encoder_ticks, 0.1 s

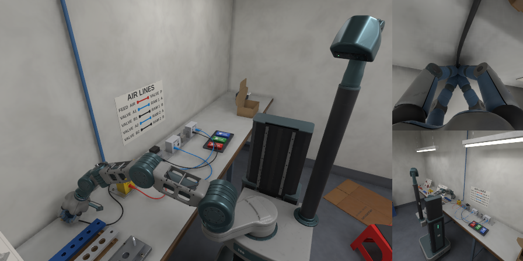R joints 41 39 67 52 -12 25 -55, 372 -752 30, 28 -51 -81, 89 -16 42, 2, tips 0 -13 159, 14 0 159, 0 8 157, -7 0 157. Torso joints 553. Base. Camera 662 88 822, -76 -45 -47, -50 87 -1
2509,2488,2815,2641,1916,2337,1427,2,0,-13,159,14,0,159,0,8,157,-7,0,157,553,0,0,2048

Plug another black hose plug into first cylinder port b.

2497,2521,2803,2657,1911,2332,1425,0,0,26,128,-38,0,109,0,-38,111,40,0,109,552,0,0,2048
